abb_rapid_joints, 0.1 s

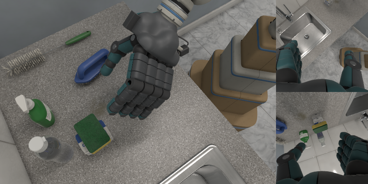R joints -1 84 116 36 -69 4, 533 -608 227, 63 -46 -62, 74 59 32, 119, tips 0 -74 180, 43 71 183, 14 71 183, -14 71 183, -43 71 183. L joints 70 3 72 44 -112 45, 637 -62 317, 12 -52 -85, -99 -7 -9, 156, tips 0 97 180, 43 -93 183, 14 -93 183, -14 -93 183, -43 -93 183. Torso joints 596. Camera 716 -533 637, -39 -7 -92, -19 98 1
T_ROB_R: MoveAbsJ [-1.1,84.1,115.9,36.5,-68.8,4.2], vmax, fine, tool0;
T_ROB_R: g_MoveTo 118.7;
T_ROB_R: Set_thumb [0.0,-73.7,180.3];
T_ROB_R: Set_index [42.7,70.8,183.3];
T_ROB_R: Set_middle [14.2,70.8,183.3];
T_ROB_R: Set_ring [-14.2,70.8,183.3];
T_ROB_R: Set_little [-42.7,70.8,183.3];
T_ROB_L: MoveAbsJ [69.7,2.9,72.0,43.7,-112.4,44.7], vmax, fine, tool0;
T_ROB_L: g_MoveTo 156.4;
T_ROB_L: Set_thumb [0.0,96.6,180.2];
T_ROB_L: Set_index [42.7,-93.4,183.4];
T_ROB_L: Set_middle [14.2,-93.4,183.4];
T_ROB_L: Set_ring [-14.2,-93.4,183.4];
T_ROB_L: Set_little [-42.7,-93.4,183.4];
Set_torso [596.4];

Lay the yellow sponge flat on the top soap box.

Stop;
